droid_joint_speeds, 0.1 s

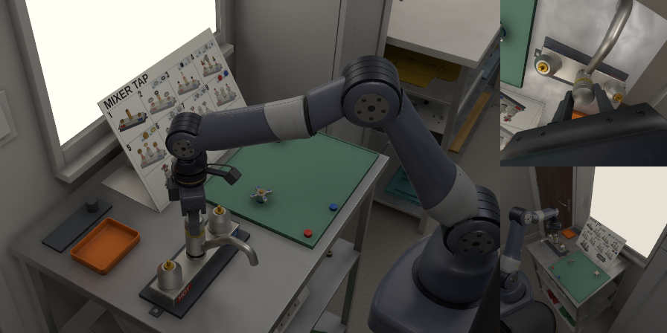R joints -34 44 62 0 74 165, 513 306 990, 0 0 -100, -75 66 0, 39. Torso joints 496. Base. Camera -145 928 1917, 48 -59 -65, -77 -64 1

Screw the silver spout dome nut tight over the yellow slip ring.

[0.00, 0.00, 0.00, 0.00, 0.00, 0.00, 0.79, 0.000, 0.000, 0.000, 0.00]
